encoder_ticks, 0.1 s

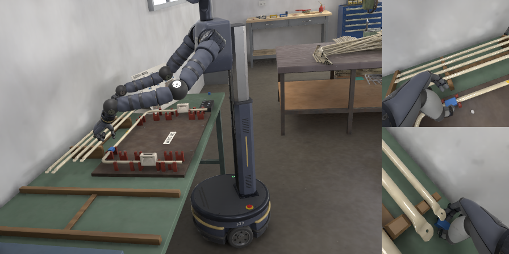R joints 42 11 -29 47 14 -48 22, 704 -212 818, 0 0 -100, 100 -6 0, 21, tips 15 28 125, 24 64 125, 6 62 126, -10 40 66, -21 39 59. L joints 50 37 -39 51 80 -62 -16, 657 323 925, -19 -31 -93, -96 28 10, 42, tips 15 -18 124, 23 -75 125, 7 -75 125, -10 -40 66, -22 -39 60. Torso joints 802. Base. Camera 400 1929 1562, -9 -92 -37, -98 14 -11
2522,2174,1714,2582,2203,1507,2303,21,15,28,125,24,64,125,6,62,126,-10,40,66,-21,39,59,2620,2470,1599,2624,2957,1346,1870,42,15,-18,124,23,-75,125,7,-75,125,-10,-40,66,-22,-39,60,802,0,0,2048

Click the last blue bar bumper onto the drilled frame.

2522,2174,1714,2582,2203,1507,2304,21,15,26,124,24,60,126,6,63,125,-10,40,66,-21,39,59,2620,2470,1599,2623,2958,1345,1870,42,15,-19,124,23,-75,125,7,-75,125,-10,-40,66,-22,-39,60,802,0,0,2048
